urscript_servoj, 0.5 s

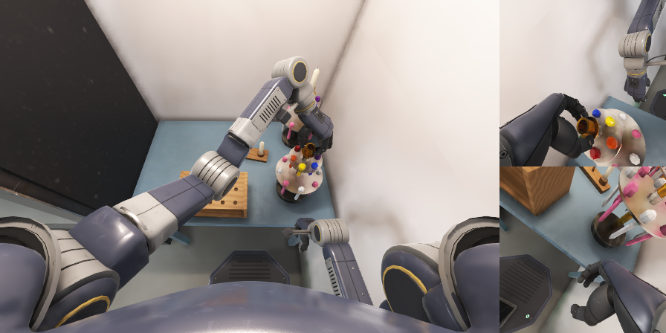R joints -4 -34 1 116 0 -69 4, 213 -191 63, -42 1 -91, 91 0 -42, 41, tips 15 19 124, 24 75 126, 7 74 125, -10 40 66, -22 39 60. L joints -31 63 -11 48 46 -98 -68, 453 -193 318, 0 0 -100, 44 90 0, 32, tips 16 -23 124, 24 -70 125, 6 -70 126, -10 -43 56, -22 -42 51. Torso joints 700. Base. Head 0 59. Camera 101 -2 785, 52 0 -86, 0 -100 0
servoj([-0.0722, -0.5957, 0.0184, 2.0202, 0.0019, -1.2115, 0.0628]) # right
rq_move(147) # right
set_thumb([0.015, 0.019, 0.124]) # right
set_index([0.024, 0.075, 0.126]) # right
set_middle([0.007, 0.074, 0.125]) # right
set_ring([-0.010, 0.040, 0.066]) # right
set_little([-0.022, 0.039, 0.060]) # right
servoj([-0.5389, 1.0926, -0.1874, 0.8398, 0.8087, -1.7108, -1.1841]) # left
rq_move(169) # left
set_thumb([0.016, -0.023, 0.124]) # left
set_index([0.024, -0.070, 0.125]) # left
set_middle([0.006, -0.070, 0.126]) # left
set_ring([-0.010, -0.043, 0.056]) # left
set_little([-0.022, -0.042, 0.051]) # left
set_torso([0.700])
set_base([0.000, 0.000, 0.0000])
set_head([-0.0002, 1.0276])

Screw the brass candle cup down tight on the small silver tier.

servoj([-0.0723, -0.5954, 0.0194, 2.0228, 0.0028, -1.2147, 0.0618]) # right
set_thumb([0.015, 0.018, 0.124]) # right
set_ring([-0.010, 0.040, 0.065]) # right
set_little([-0.021, 0.039, 0.059]) # right
servoj([-0.6522, 0.8054, -0.1876, 1.3870, 0.1916, -1.5266, -0.0371]) # left
rq_move(148) # left
set_thumb([0.016, -0.019, 0.125]) # left
set_index([0.024, -0.075, 0.125]) # left
set_middle([0.006, -0.075, 0.126]) # left
set_ring([-0.010, -0.039, 0.064]) # left
set_little([-0.021, -0.038, 0.057]) # left
set_torso([0.699])
set_base([0.000, 0.000, -0.0001])
